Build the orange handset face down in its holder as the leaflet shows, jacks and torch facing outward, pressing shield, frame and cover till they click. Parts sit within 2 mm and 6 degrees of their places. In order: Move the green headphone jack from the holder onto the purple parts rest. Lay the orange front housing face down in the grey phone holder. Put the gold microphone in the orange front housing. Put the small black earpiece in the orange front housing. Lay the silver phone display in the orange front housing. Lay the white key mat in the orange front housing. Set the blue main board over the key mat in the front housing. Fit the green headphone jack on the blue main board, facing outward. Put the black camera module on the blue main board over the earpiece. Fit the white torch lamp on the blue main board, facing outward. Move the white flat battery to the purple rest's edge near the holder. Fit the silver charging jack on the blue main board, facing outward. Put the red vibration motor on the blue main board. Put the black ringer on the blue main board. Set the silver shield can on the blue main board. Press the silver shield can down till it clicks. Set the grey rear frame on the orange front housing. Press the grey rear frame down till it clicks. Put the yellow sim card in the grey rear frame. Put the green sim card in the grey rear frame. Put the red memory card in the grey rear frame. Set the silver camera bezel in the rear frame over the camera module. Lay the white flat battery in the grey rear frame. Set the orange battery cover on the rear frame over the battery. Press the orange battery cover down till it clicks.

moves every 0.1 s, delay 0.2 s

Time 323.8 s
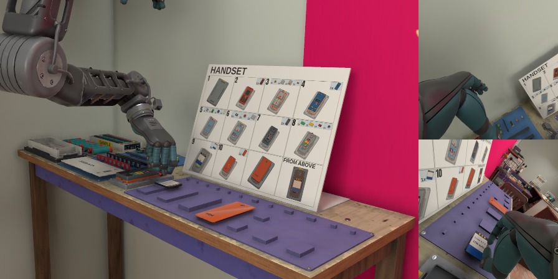C510 R470564500500600496569497428002t519534606i518559608m507544567r490542559e422502434 L453462549499600500428499430096t515512623i521394624m504394625r487393622e394409612

R485500525
R487501521
R490503516t499503499i500496498e504502513
R494504511e510503508
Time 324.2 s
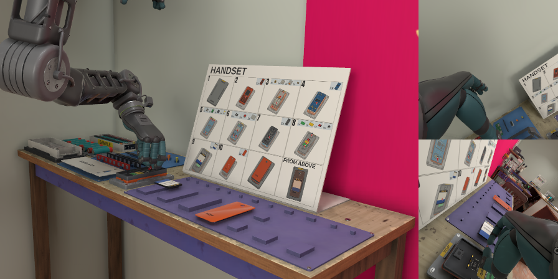C510 R461563512499600496569498428002t519534606i518559609m507544567r490542559e420504446 L453462549499600500428499430096t515512623i521394624m504394625r487393622e394409612

R497503506e510503504
R498502502e506501502
hold
R500500500
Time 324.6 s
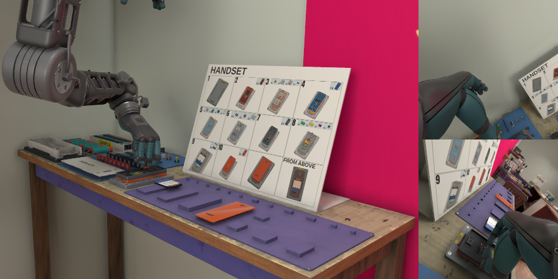C510 R459565516499600496569498428002t518534607i518558608m507544567r490542559e423505448 L453462549499600500428499430096t515512623i521394624m504394625r487393622e394409612

hold
R500500500499500501500
R500502500
R500504501499500501500
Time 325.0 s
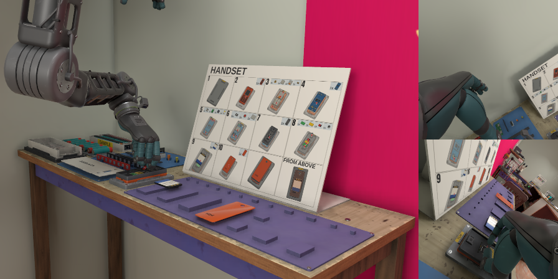C510 R459565516499600496569498428002t518534607i518558608m507544567r490542559e423505448 L453462549499600500428499430096t515512623i521394624m504394625r487393622e394409612

R500505501499500501500
R500504500
hold
R499501499
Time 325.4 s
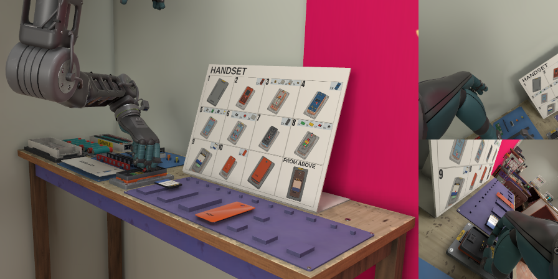C510 R459566516498600495569498428002t518534607i518558608m507544567r490542559e423505449 L453462549499600500428499430096t515512623i521394624m504394625r487393622e394409612

R499501499
hold
hold
hold
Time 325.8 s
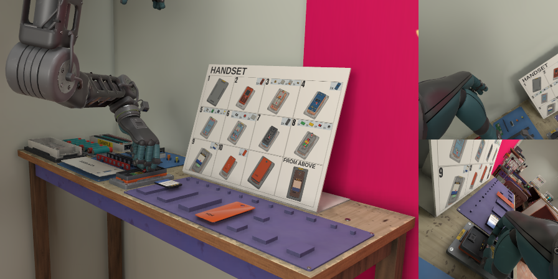C510 R459567516498600495569498428002t518534607i518558608m507544567r490542559e423505449 L453462549499600500428499430096t515512623i521394624m504394625r487393622e394409612

hold
Rt500502499i500498499
Rt500501500i500499500
Rt500498500i500502500
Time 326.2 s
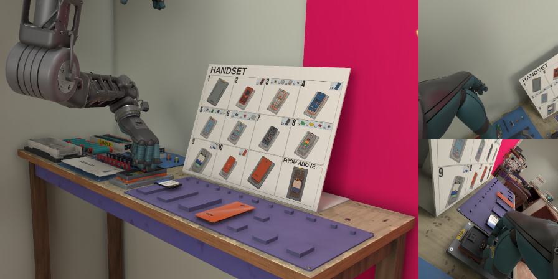C510 R459567516497600495569498428002t518534607i518558608m507544567r490542559e423505449 L453462549499600500428499430096t515512623i521394624m504394625r487393622e394409612

Rt500497500i500503500
Rt500498500i500504500m500500501r500500501
Rm500499504r500499504
R500498500m500499505r500499505
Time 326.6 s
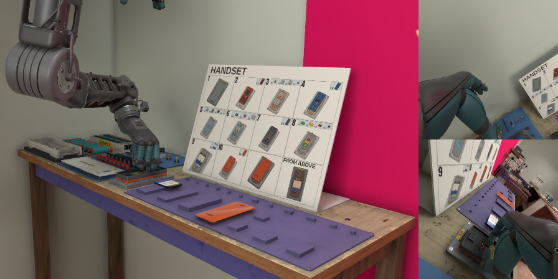C510 R458567516497600495569498428005t518532607i518561608m507544567r490542559e423505449 L453462549499600500428499430096t515512623i521394624m504394625r487393622e394409612

R500496500m500500505r500499505
R499492499m500500504r500499503
R496487496r500499502
R495487495
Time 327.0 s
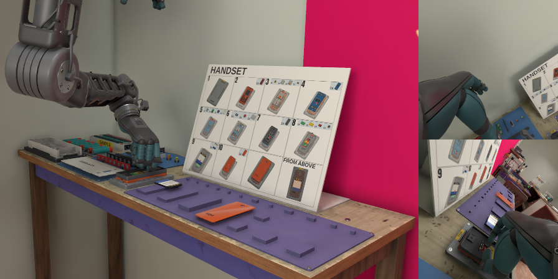C510 R458566516497600495569498428006t518532607i518562608m507543572r490541564e423505449 L453462549499600500428499430096t515512623i521394624m504394625r487393622e394409612

R496493497
R499498500
Ri500499499
hold
